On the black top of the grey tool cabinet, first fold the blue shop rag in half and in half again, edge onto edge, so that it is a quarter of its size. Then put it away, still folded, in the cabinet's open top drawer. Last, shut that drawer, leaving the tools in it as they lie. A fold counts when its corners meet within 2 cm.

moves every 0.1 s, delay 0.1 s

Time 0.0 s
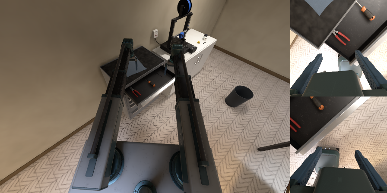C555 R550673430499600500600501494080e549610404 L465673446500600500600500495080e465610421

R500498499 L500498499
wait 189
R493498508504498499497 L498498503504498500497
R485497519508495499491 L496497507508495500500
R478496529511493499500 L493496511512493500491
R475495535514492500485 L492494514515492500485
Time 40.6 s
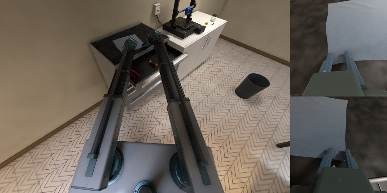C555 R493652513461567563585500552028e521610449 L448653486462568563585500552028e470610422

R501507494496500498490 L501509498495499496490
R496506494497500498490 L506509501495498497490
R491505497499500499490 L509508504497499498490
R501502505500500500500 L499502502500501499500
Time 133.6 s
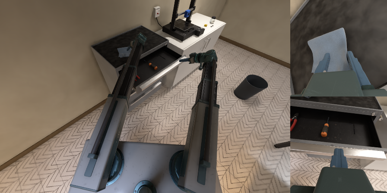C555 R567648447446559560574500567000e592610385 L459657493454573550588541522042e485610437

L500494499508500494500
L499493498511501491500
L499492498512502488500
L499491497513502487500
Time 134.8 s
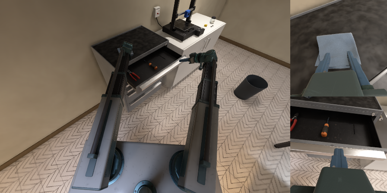C555 R567647447446559560574500567000e592610385 L449649479481561577597500524027e459610405

L480506484496500499500
L489503491497500499500
hold
hold
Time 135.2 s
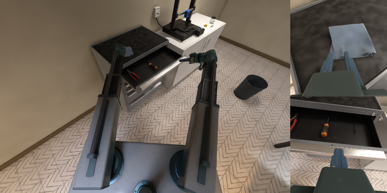C555 R567648447446559560574500567000e593610385 L442651474482565574597500524026e454610402

hold
hold
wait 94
L503507509494500499497
L506516517489500498500
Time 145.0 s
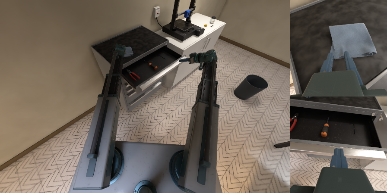C555 R567647447446559560574500567000e593610385 L442652474482566573597500524026e455610405

L505517516488500497500
L501513507491500498500
L499507501494500498500
L499504499496500499500
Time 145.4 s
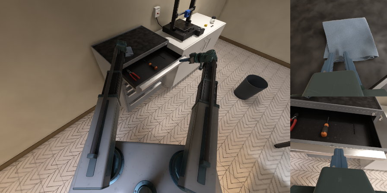C555 R567648447446559560574500567000e592610385 L444658479484576563597500524023e455610414

hold
L500499499499500500500
L500498499500500500490
L500498499500500500490
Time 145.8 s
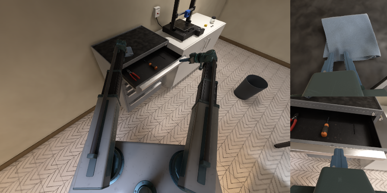C555 R567648447446559560574500567000e593610385 L444660479485579560597501524023e454610416

L500498499500500500490
hold
hold
L499498499500500500493
hold
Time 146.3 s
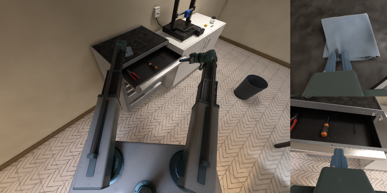C555 R567648447446559560574500567000e593610385 L444660479485579560597501524006e454610416

L500498499500500500504
L500498499500500500495
hold
hold
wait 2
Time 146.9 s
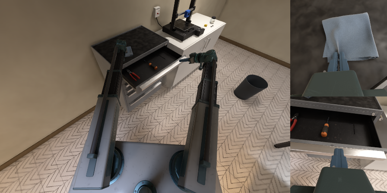C555 R567648447446559560574500567000e593610385 L444660479485579560597501524002e454610416

hold
hold
L496496499501500500500
L493495499502500500500
L491496499
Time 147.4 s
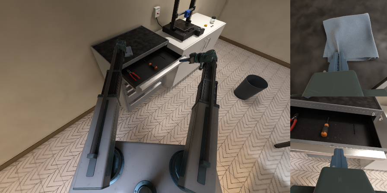C555 R567648447446559560574500567000e592610385 L443659479484578561597501524002e454610416

L491498499
L492499499499500500500
L495500498499500500522
L497499499
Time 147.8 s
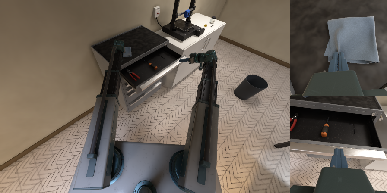C555 R567648447446559560574500567000e593610385 L439660479485578560597501524002e450610416

L499498499
hold
hold
hold
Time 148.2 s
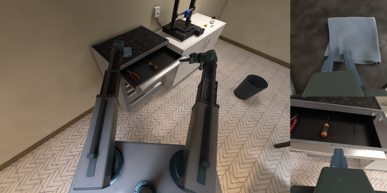C555 R567648447446559560574500567000e593610385 L439660479485578560597501524024e450610416

hold
L500493498504500501500
L500486497508500502503
R500498499 L504480499512500503500
L510476503514500503511
L519478510512500503500
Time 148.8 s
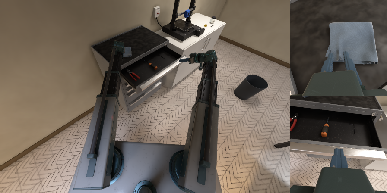C555 R567648447446559560574500567000e593610385 L440655479483571568597501524024e452610411

L527484516508500502509
L532490519505502501500
L533495518502504500500
L527497515501505500500
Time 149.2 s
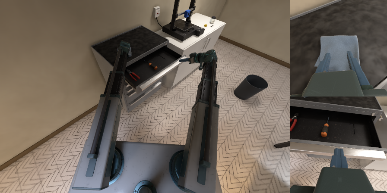C555 R567648447446559560574500567000e592610385 L450649485481561577597501523040e461610412

L520498511500505500500
L510498505
L503498500500501500503
hold
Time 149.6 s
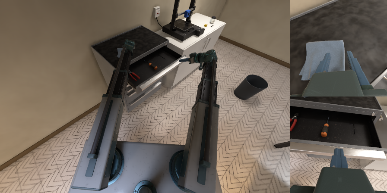C555 R567648447446559560574500567000e592610385 L459649490486561578598501517040e467610416

hold
hold
hold
hold
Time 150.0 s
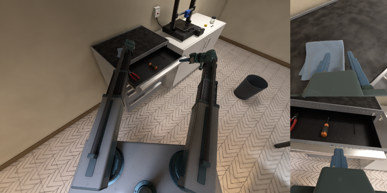C555 R567648447446559560574500567000e593610385 L459649490486561578599501517043e467610416

hold
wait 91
L495498496500504499497
L489498492500509499493
L483498488500514498500
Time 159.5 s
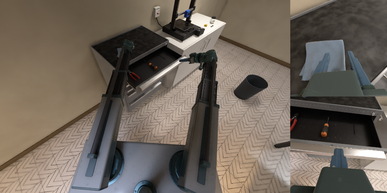C555 R567648447446559560574500567000e592610385 L457649489491561578599500511043e462610414

L481499486499517498490
L479499487499518498500
L480499488499518498500
L482500490499518498500
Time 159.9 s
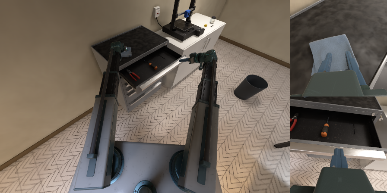C555 R568647447446559560574500567000e593610385 L450649484510562578599497489033e448610411

L482500492498518499495
L483501494498518499500
L484502494497518499500
L484505495495518500500
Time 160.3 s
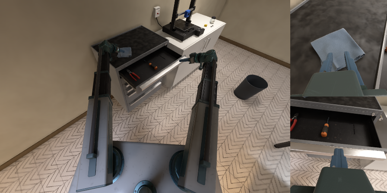C555 R568648447446559560574500567000e593610385 L443650481531564571593495464028e430610412

L485507495494517501496
L486508496493517501500
L487508497493516502500
L489507499495513502500
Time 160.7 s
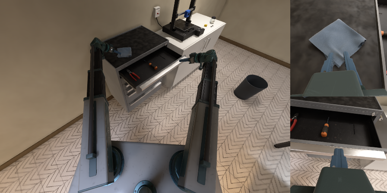C555 R568648447446559560574500567000e593610385 L436655479548570553579491440024e413610422

L492504498496509502500
L496502498497505501500
hold
hold
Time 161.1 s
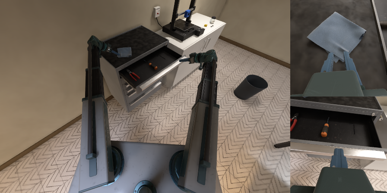C555 R568648447446559560574500567000e593610385 L433656479551573545574489434024e409610427

hold
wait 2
L502498500
hold
hold
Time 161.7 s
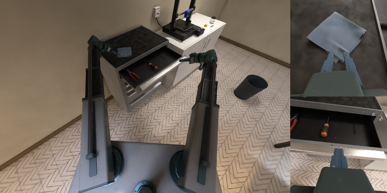C555 R568648447446559560574500567000e593610385 L434657479551573545574489434024e409610427

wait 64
L500502498499500502494
L499505497497501504500
L500507498496501504500
L500506499495501504500
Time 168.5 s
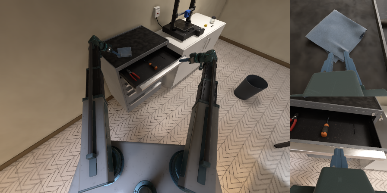C555 R568648447446559560574500567000e593610385 L434658479549576543574490434024e410610428

L499504498496500503500
L498502497497500503491
L499500496
L501499497499500501497
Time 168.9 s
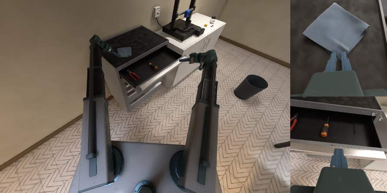C555 R567647447446559560574500567000e593610386 L434660479546580539574490434008e412610430

L502499497
L502499497499500501506
hold
hold
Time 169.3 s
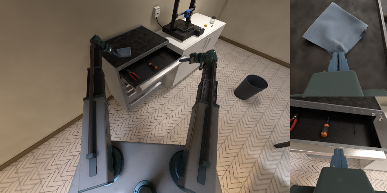C555 R568647447446559560574500567000e593610386 L434660478546580539574490434003e412610429

L502496500501500499500
L502492500504500497500
L500485499507499494500
L498481497508499493500
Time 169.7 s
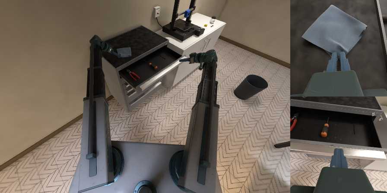C555 R568647447446559560574500567000e593610385 L435659478547578541574490434007e412610428

L498486498505499495500
L499493499502500498500
hold
L500497499
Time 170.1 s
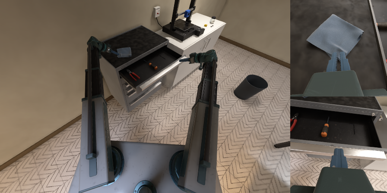C555 R568647447446559560574500567000e593610385 L434655478552571547574490434007e409610424

hold
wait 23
L504494500503496500504
L508491501506492500511
L512488502508489500500
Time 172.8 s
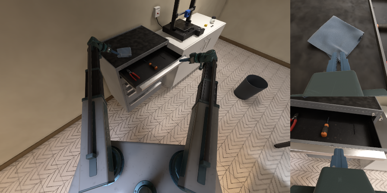C555 R568647447446559560574500567000e593610385 L436654478550569553578492437007e412610420

L514487504508487501516
L515488505508484501500
L515489505506483501505
L516493506504483501500
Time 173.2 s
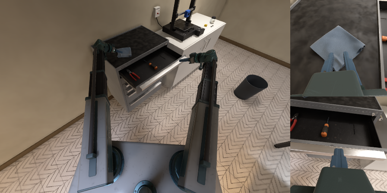C555 R568647447446559560574500567000e593610385 L441650480537563568588499453028e421610414

L516496507501483501505
L516497508500482500500
L516497508500482500504
L517498509499482500500
